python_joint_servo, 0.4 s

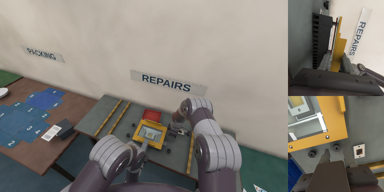R joints -1 48 36 73 0 23 -65, 483 -183 1017, 2 0 -100, 91 -42 2, 43. L joints -37 64 78 52 17 -105 -86, 419 -2 1045, 94 -35 4, -4 1 100, 33. Torso joints 959. Base. Camera 21 2 1840, 73 2 -69, 3 -100 0
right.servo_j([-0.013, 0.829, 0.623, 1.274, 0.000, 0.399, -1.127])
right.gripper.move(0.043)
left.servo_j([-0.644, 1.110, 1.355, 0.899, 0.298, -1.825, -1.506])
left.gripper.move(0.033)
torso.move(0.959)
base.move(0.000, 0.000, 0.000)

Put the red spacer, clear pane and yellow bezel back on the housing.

right.servo_j([-0.013, 0.827, 0.623, 1.275, 0.000, 0.399, -1.127])
left.servo_j([-0.641, 1.073, 1.370, 0.932, 0.290, -1.809, -1.496])
left.gripper.move(0.000)
